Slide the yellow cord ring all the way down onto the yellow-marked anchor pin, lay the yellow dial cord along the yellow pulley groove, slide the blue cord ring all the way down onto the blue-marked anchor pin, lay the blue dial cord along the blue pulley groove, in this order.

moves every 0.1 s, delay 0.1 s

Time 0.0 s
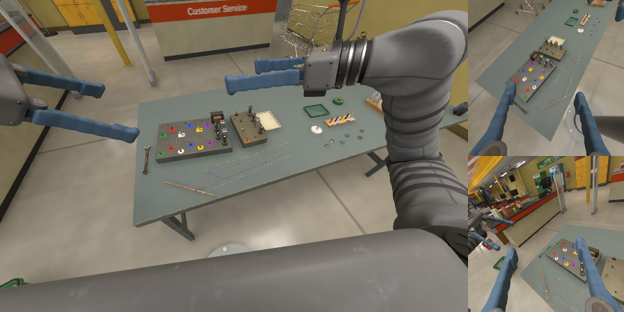C554 R507542333414529542548514587124e619586305 L443552315536573558566524429124e357560265

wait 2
R498501497500498500500
R494501494501496499500
R489502488502492499500e499499501
R484503483504488499500e499497502
R481503477504485499500e500498501
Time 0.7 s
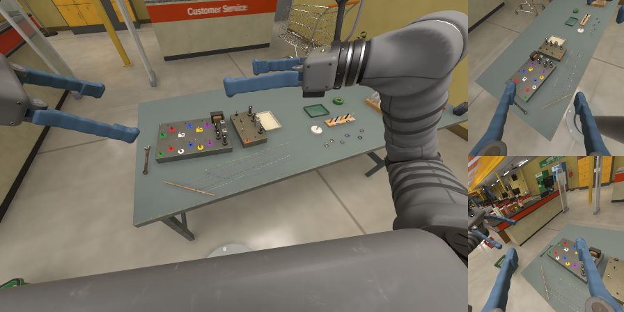C554 R505543331412529538543513589124e618585305 L443552315536573558566524429124e357559265

R477503471505481500500e498498502
R475502465505478501500e498498503
R473500459506475503500e497498504
R473497455506474505500e497498504
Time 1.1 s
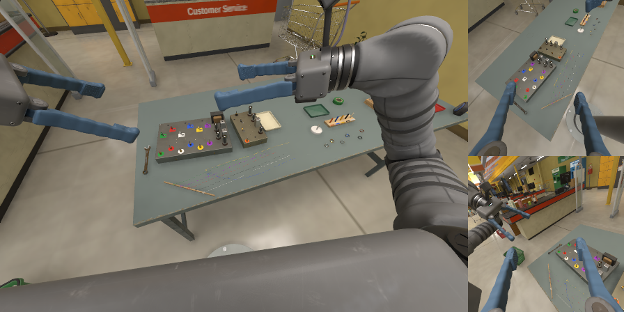C554 R498544322406528521524507597124e618584306 L443552315536573558566524429124e357559265

R474494452506472508500e496497505
R476490451505472511500e496497505
R478485453503473514500e496497505
R480480457501475517500e495497505
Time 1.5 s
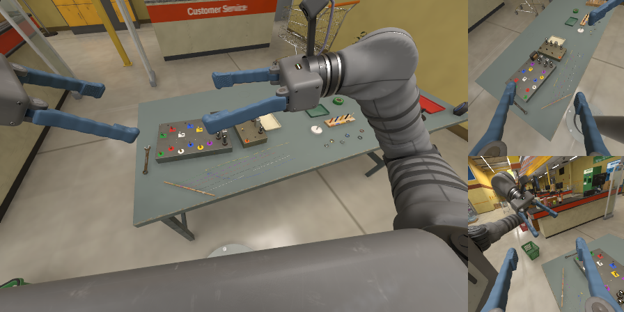C554 R489542307402520494495502600124e616583308 L443552315536573558566524429124e357559265

R482475463499478520500e495497505
R484472472497482522500e495497505
R485470484494488523500e495497505
R485471497491494523500e495497505
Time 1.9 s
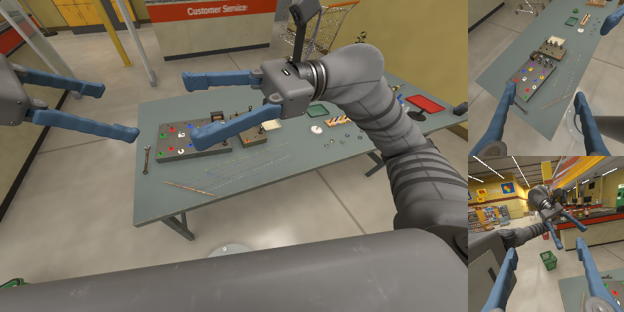C554 R484534295404500471471498596124e615581310 L443552315536573558566524429124e357559265

R484475511489500522500e495497505
R482482525488506519500e495497505
R479492539487512515500e495496505
R476505551486517509500e495496506
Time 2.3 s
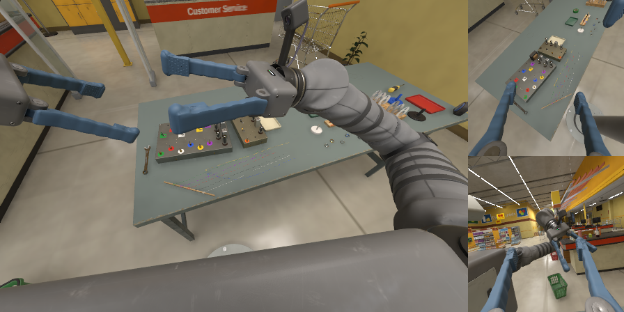C554 R478527299407474472471502596124e613580312 L443552315536573558566524429124e357559265

R475520559486521503500e495495505
R475537564487524496500e496494505
R476554565488526490500e497494504
R479570563490526483500e498493504
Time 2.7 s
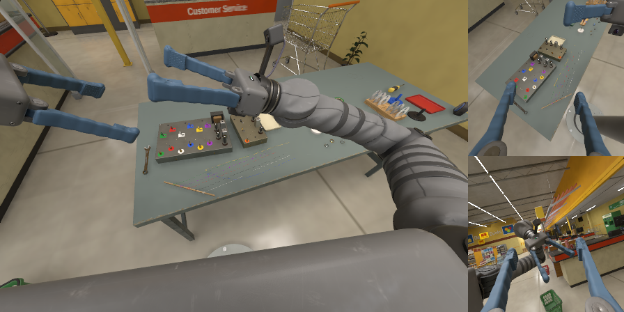C554 R471532317405468497491515598124e612579314 L443552315536573558566524429124e357559265

R484584558491525477500e498492504
R490594550493522473500e498491504
R497601541494519469500e498491504
R504604532495515466500e498490504
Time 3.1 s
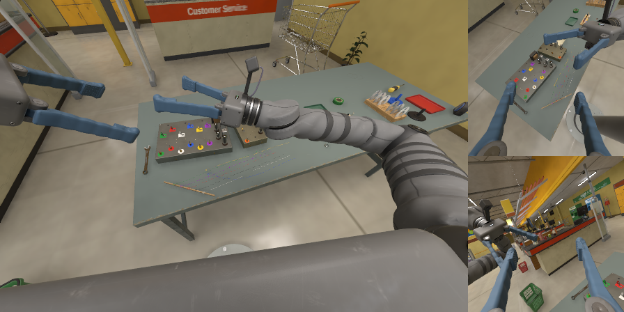C554 R465558335403491524521523595124e611577315 L443552315536573558566524429124e357559265

R511604523496512465500e498490504
R517600513496508465500e498490505
R521594505496505466500e498491504
R525585500497502467500e498492504
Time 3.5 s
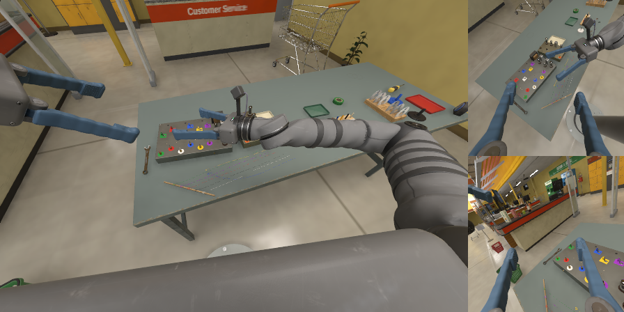C554 R469590342410526536540515590124e610576316 L443552315536573558566524429124e357559265

R526575496497500470500e497492504
R526565493497498473500e498493504
R524555491497498477500e498494503
R521544491497497481500e498495503
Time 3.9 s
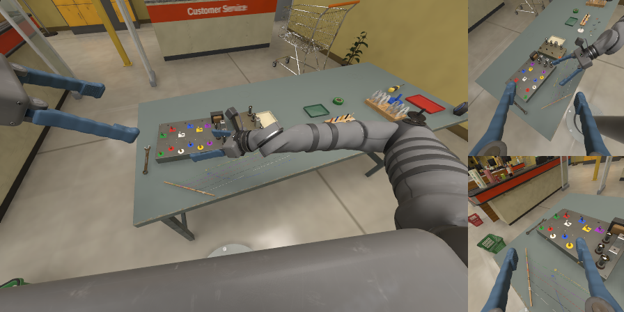C554 R477614341423554535544505590124e610574316 L443552315536573558566524429124e357559265

R517533492498498485500
R513522494498498490500
R508513496
hold
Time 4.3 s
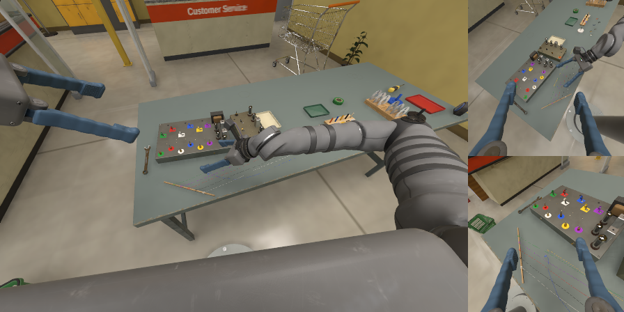C554 R482624339431566531542500591124e610573317 L443552315536573558566524429124e357559265

hold
R500500500500500499500
hold
hold
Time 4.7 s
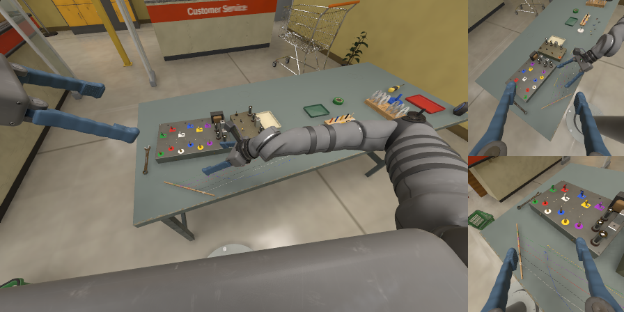C554 R483625338432567531542500591124e610573317 L443552315536573558566524429124e357560265

R499503500500500500460
R494516502500502500460
R488531505500504500460
R483543507500505500500
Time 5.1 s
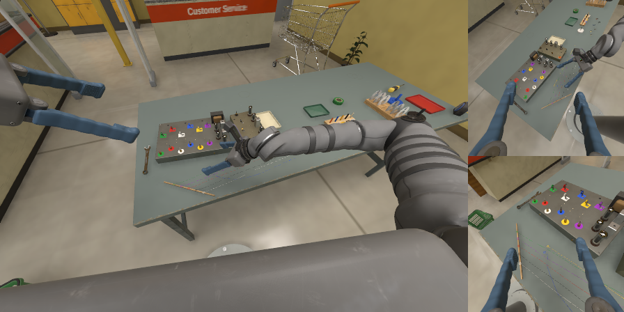C554 R482627339433567531542500591124e608576317 L443552315536573558566524429124e357559265

R481548508500506500460
R480550508500506500460
R481548507500506500460
R486535505501505500460
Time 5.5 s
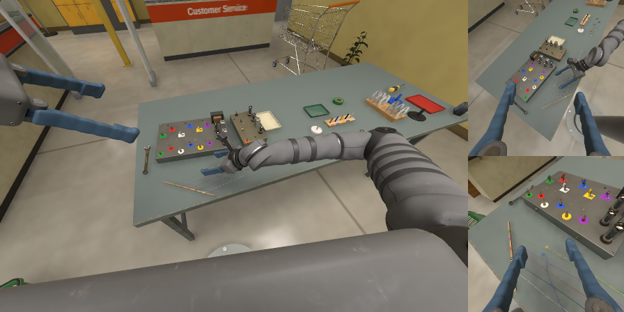C554 R476642341435567535548500588084e600588317 L443552315536573558566524429124e357559265

R492520502501503500460
R497508501501501500475
hold
hold
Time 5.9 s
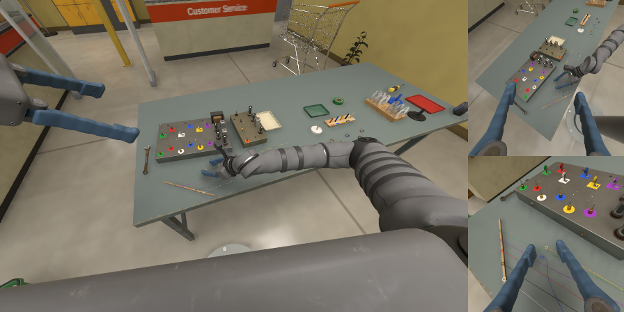C554 R473649342436567538550500586040e597592316 L443552315536573558566524429124e357559265

hold
hold
hold
R499500501500508500471
R499501502500516500500
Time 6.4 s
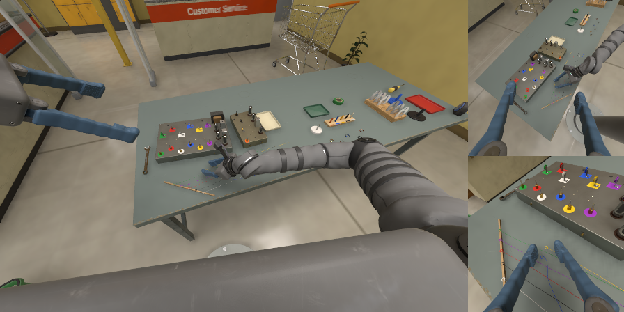C554 R473649342437567538551499586020e597593316 L443552315536573558566524429124e357560265

R498501503500522499500
R499501504500524499500e474535488
R499501504501525499500
R499501503501526499500
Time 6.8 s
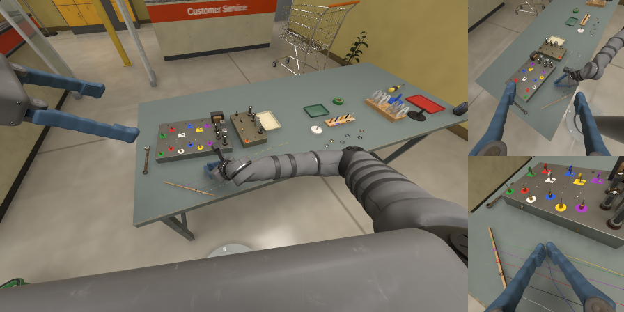C554 R472650343448568552570499571003e590602313 L443552315536573558566524429124e357559265

R499501503501526499500
R499501503501526499500
R500501503501526499500
R500501503501526499500
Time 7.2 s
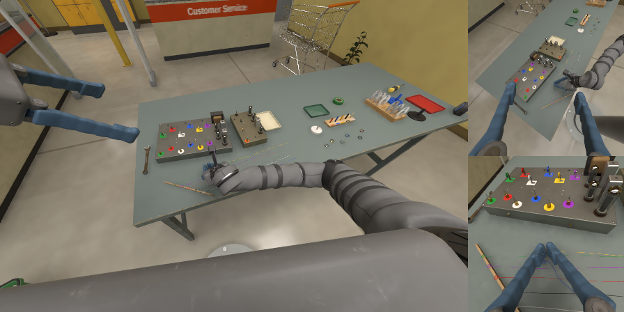C554 R472650344465568564587499549003e578613308 L443552315536573558566524429124e357559265

R500501502501525499500
R500501502501525499500
R500501502501525498500
R500502502501526498500
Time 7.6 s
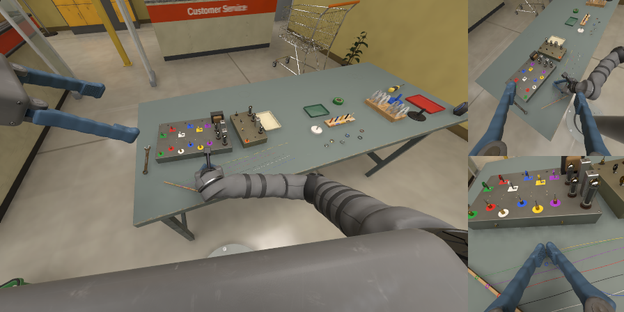C554 R472651345484568572597498524003e565622301 L443552315536573558566524429124e357559265

R499502502501526498500
R500502501501526499500
R499502501501525499500
R500503500501524499500
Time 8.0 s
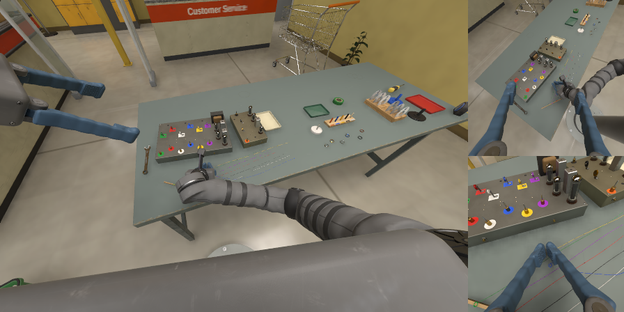C554 R472651346505568573600496496003e549629291 L443552315536573558566524429124e357559265

R500504500501519499500
R500505499501513499500
R500505500
R499505500
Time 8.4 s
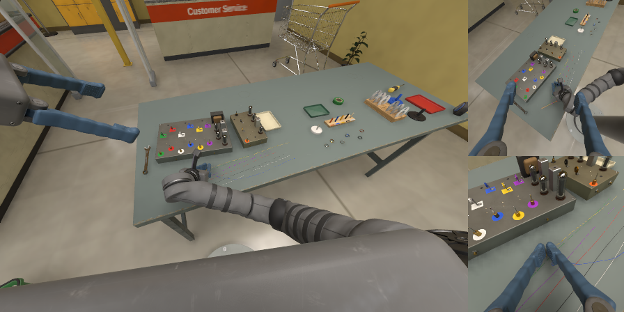C554 R472653346518567572598495479003e539630285 L443552315536573558566524429124e357559265

R497504501
R496504501
R495505501
R495505501
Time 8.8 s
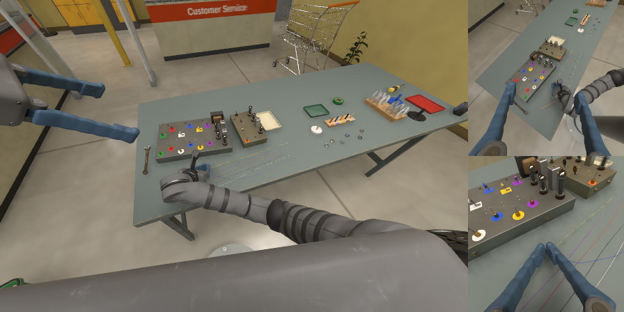C554 R471653346519567572598495478003e538630285 L443552315536573558566524429124e357559265

hold
hold
hold
R498505501500500503500
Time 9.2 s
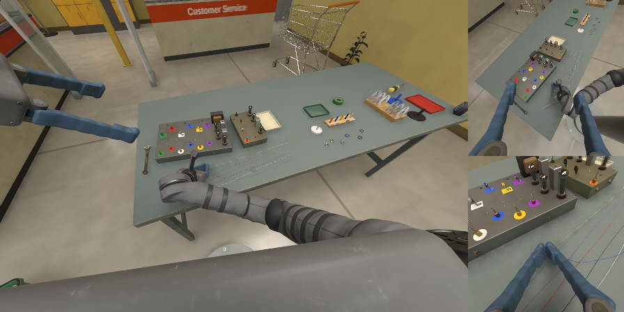C554 R470653346519567572598495478001e537629285 L443552315536573558566524429124e357559265

R498505501501500506500
R499505500501500506500
R499505500
hold
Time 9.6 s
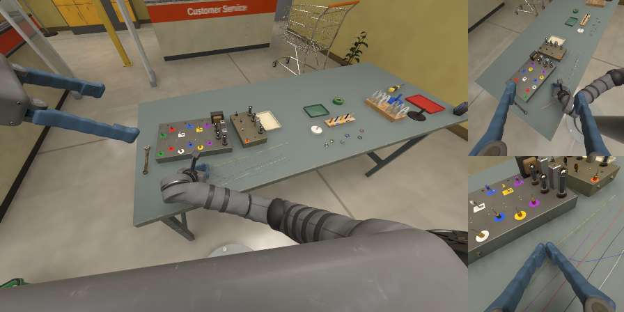C554 R470653346516566573598501478001e539630286 L443552315536573558566524429124e357560265

hold
hold
hold
hold
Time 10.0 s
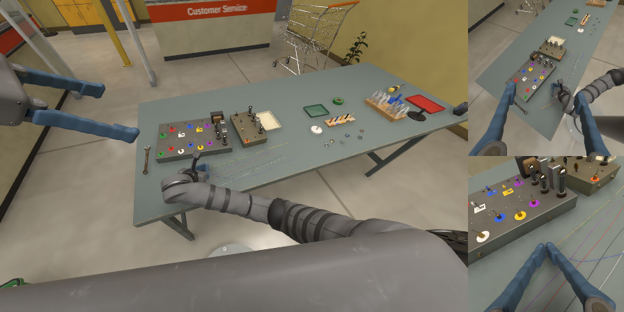C554 R470653346516566573598501478001e539630286 L443552315536573558566524429124e357560265

hold
hold
hold
hold
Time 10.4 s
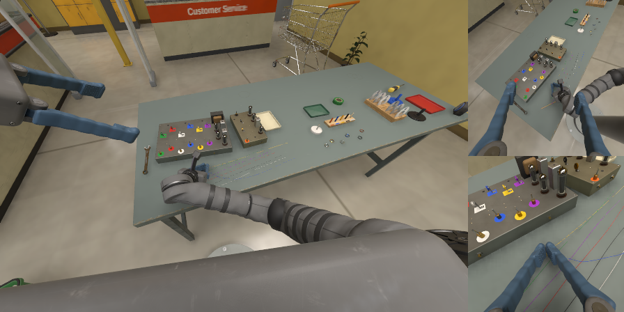C554 R470653346516566573598501478001e539630286 L443552315536573558566524429124e357559265

hold
hold
hold
hold
hold
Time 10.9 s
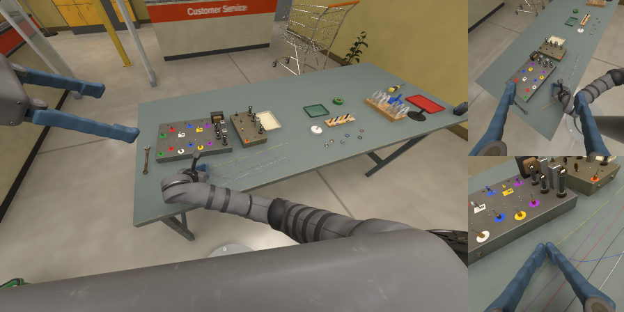C554 R470653346516566573598501478001e539630286 L443552315536573558566524429124e357559265

hold
hold
hold
hold
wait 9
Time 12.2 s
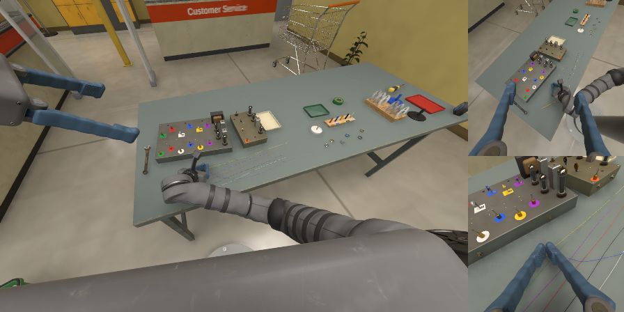C554 R470653346516566573598501478001e539630286 L443552315536573558566524429124e357560265

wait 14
R500505500
hold
hold
hold
hold
hold
hold
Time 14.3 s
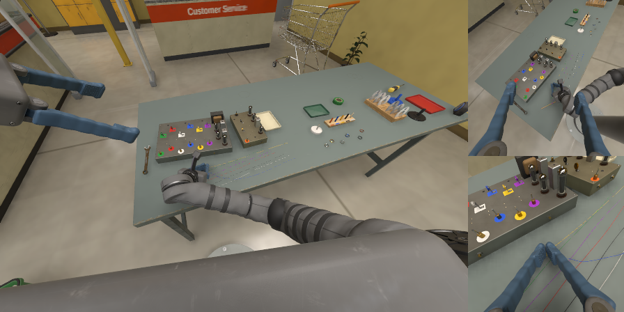C554 R470653346516566573598501478001e539630286 L443552315536573558566524429124e357559265

R499505501
R498505501
hold
hold
hold
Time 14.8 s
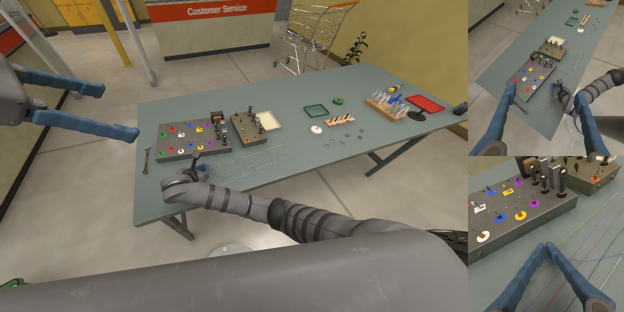C554 R470653347516566573598501478001e539630286 L443552315536573558566524429124e357559265

R499502500 L479495498
R500496500499499501500 L458491495
R498476496499497501500 L440486493e479501430
R494455491500494500500 L434485492e482498424
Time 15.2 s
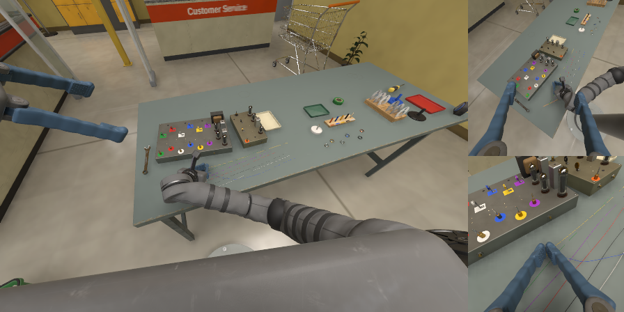C554 R469652346515567573598501479001e539630285 L433550313536573558566523429124e353560253

R486447483500487500500 L433484492e488500435
R477452477501481500500 L435485491e494504452
R472461474501477500500 L453489493e498505472
R469466472501475500500 L473494496
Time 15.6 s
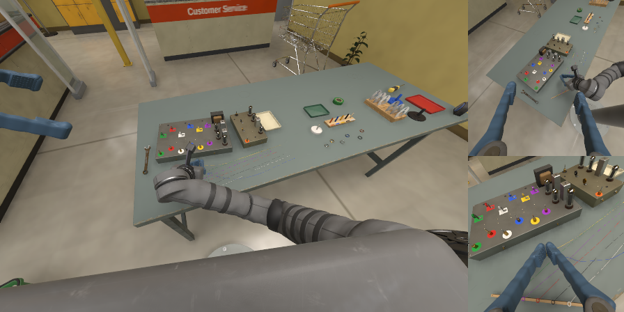C554 R464636340502567574600502496001e537629285 L413545311537573558566523428124e350562236

R468469472501474499500e500490517
R468470471501473499500
R467470471500473500500
R467470470500473500500
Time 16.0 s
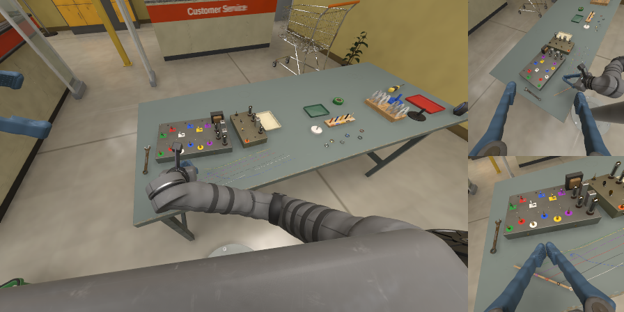C554 R453626331481566573597501525001e537626291 L410545311536573558566523429124e350562234

R465471472500473500500
R461473477501474500500
R453483494502479501500
R446494512503484502500
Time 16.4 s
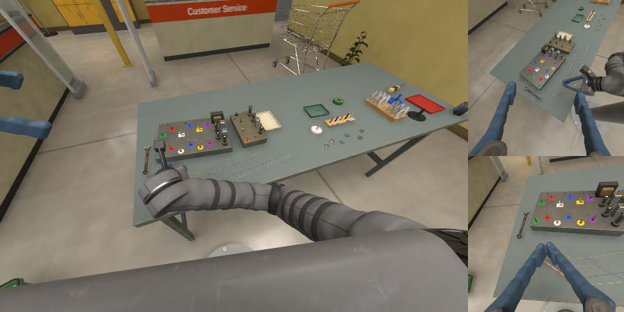C554 R441618324462565565587500550001e535620298 L411545311536573558566524429124e350561234

R442506530503491502500
R442513542504496503500
R445518549504499504500
R449520554505499505500
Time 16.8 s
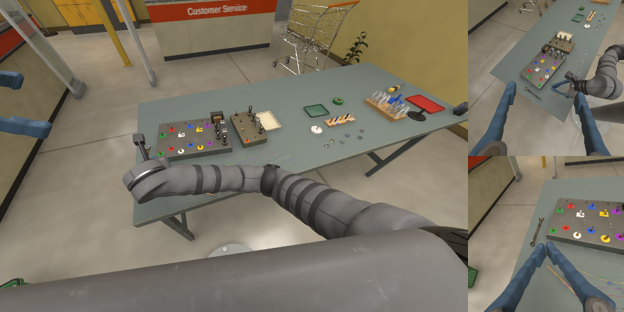C554 R423621335456562565583500556001e529608307 L410545311536573558566524429124e350561234

R457522559505497505500
R465523563506494506500
R473524568507492506500
R481525570507491506500
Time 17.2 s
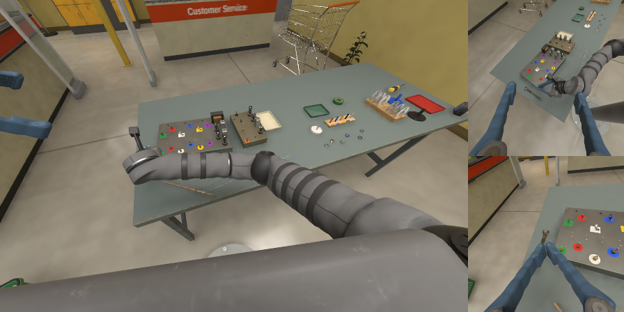C554 R411628353451556567581500559001e526599313 L411545311536573558566524429124e350561234

R493524571507492505500
R508522569505496503500
R531515559503504498500
R551508547501512493500
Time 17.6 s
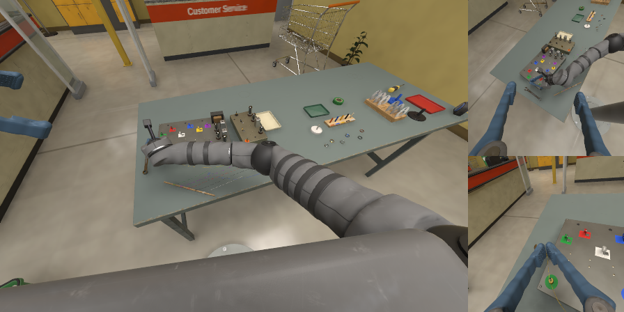C554 R411635374446551568578499563001e528594317 L411545311536573558566524429124e350561234

R565503535499518490500
R572500529498521488500
R575499527498523487500
R575499523498523486500
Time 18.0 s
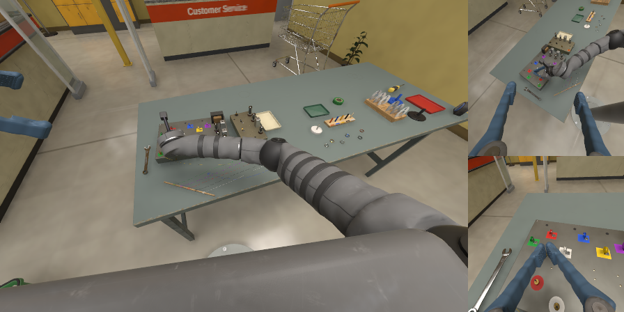C554 R432635384467557575588490547001e536595319 L411545311536573558566524429124e350562234

R569499511499519483500
R560499497500514480500
R546499479501508477500
R536499467502503475500
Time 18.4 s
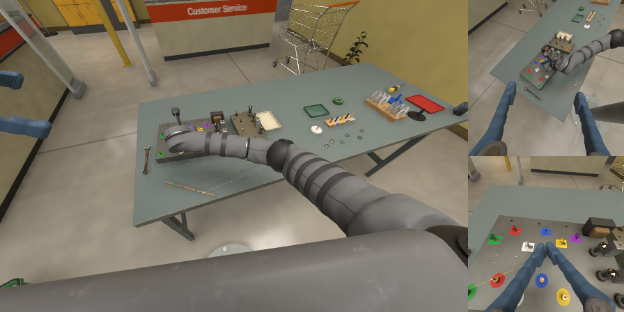C554 R451635385490561579591473532001e540597319 L411545311536573558566523429124e350562234

R529500459502500473500
R525500458502498474500
R518500468501499480500
hold
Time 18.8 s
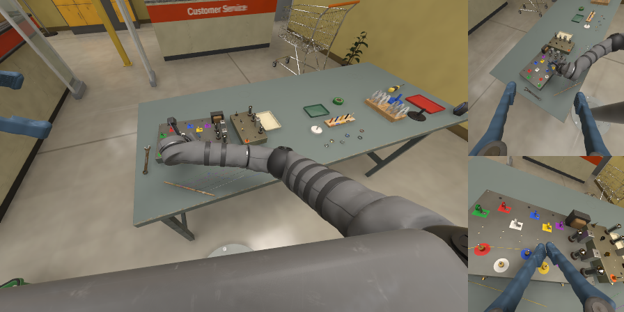C554 R460635373505560580580450533001e539603315 L411545311536573558566524429124e350561234

hold
hold
hold
hold
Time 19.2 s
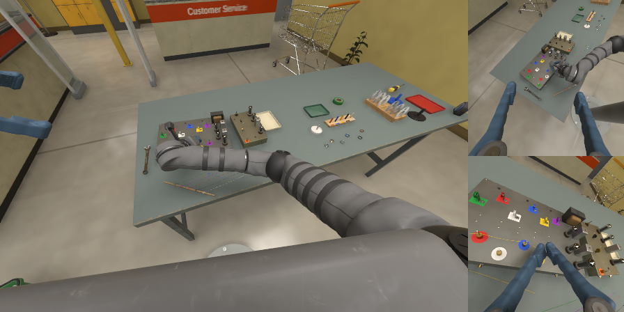C554 R461635371508560580578446532001e538604314 L411545311536573558566524429124e350561234

hold
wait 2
R500503499500499500500
R500506498501499500500
R500508498
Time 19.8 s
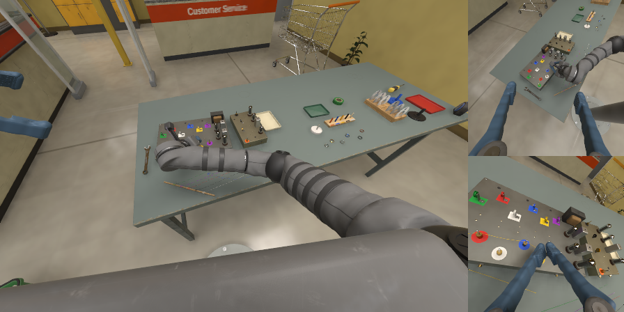C554 R461635371508560580578446532001e538604314 L411545311536573558566524429124e350561234

R500508499
R500508500
R500508500
R500506500
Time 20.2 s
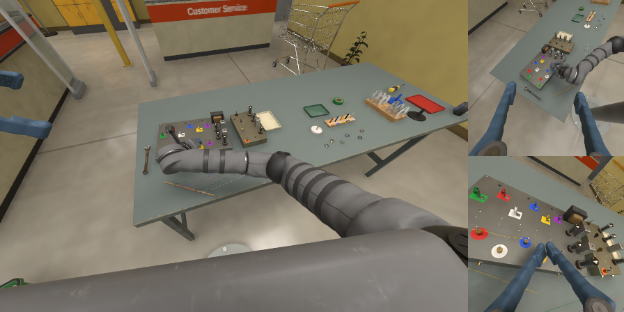C554 R461638371508559581577446532001e539605314 L411545311536573558566524429124e350561234

hold
hold
R500503500499500500506
hold
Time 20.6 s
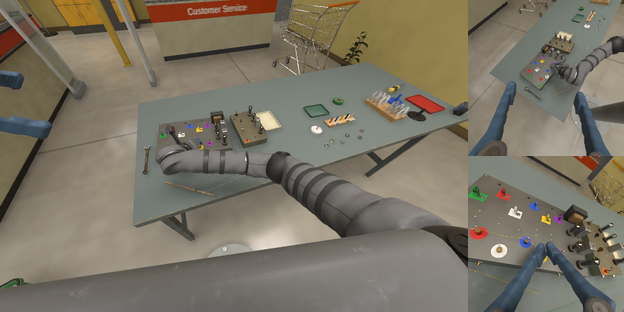C554 R461638371508559581577445532001e539605314 L411545311536573558566524429124e350561234

hold
hold
hold
R500500500
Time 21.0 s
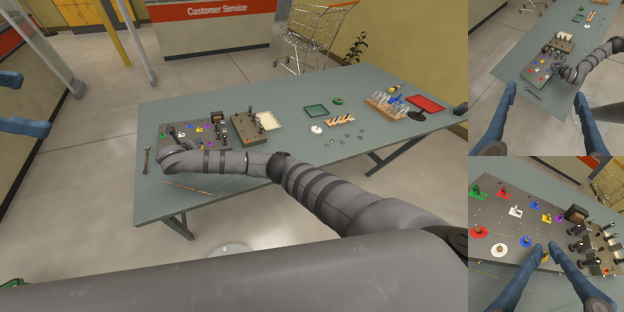C554 R461639371508559580577446532012e539605314 L410545311536573558566524429124e350561234

R500499500500500501500
R500498500497500507500
R500496501494500514500
R501494501491499520500
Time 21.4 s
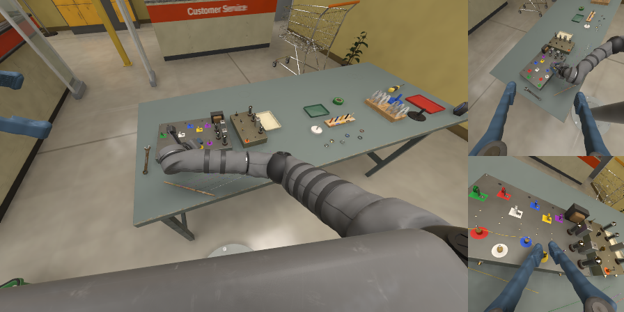C554 R461638371505561579580451534012e541605314 L411545311536573558566524429124e350561234

R501493502490499523500
R502494502490499524500
R502496502490500525500
R503497502489500525500
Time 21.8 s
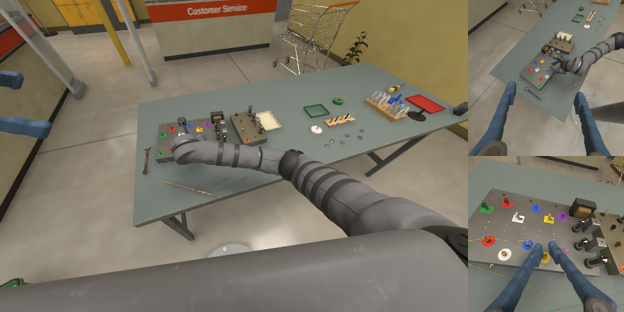C554 R461637371488568572589476538012e551605316 L411545311536573558566524429124e350562234

R504498501490500523500
R503502501493500517500
R502507500
R500512500
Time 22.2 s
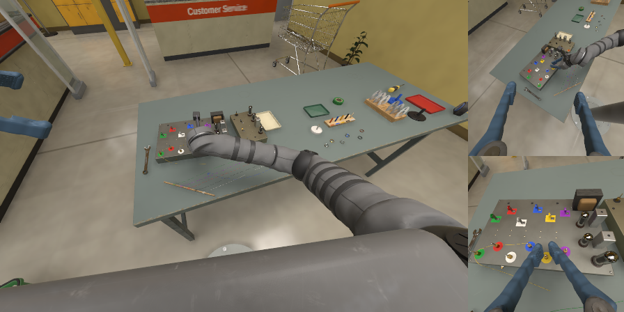C554 R462637371473570566592499539012e561606316 L411545311536573558566524429124e350562234

R500512500
R500510500
hold
hold
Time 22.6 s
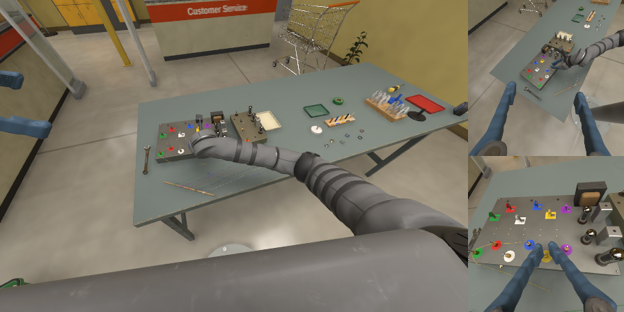C554 R462640372473570566592500539012e561607315 L411545311536573558566524429124e350561234

hold
hold
R499487499499499500503
R497475496499498500488
R489472485497493502500
